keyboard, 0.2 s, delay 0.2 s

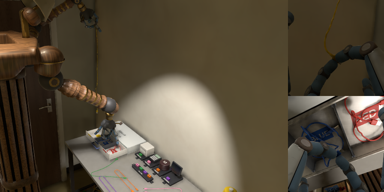R -247 1186 1845, -8 99 -14, -51 -16 -85, 4, tips 0 -11 163, 116 0 177, 0 13 163, -127 0 173. L -422 301 2271, 42 78 47, -72 60 -35, 2, tips 0 12 164, 115 0 177, 0 -9 161, -115 0 177. Base. Camera 1277, 2 38 92, 100 -6 0

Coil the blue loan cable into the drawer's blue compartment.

R> d1 f11 w8 i2 e1 l2 x4 L> x2
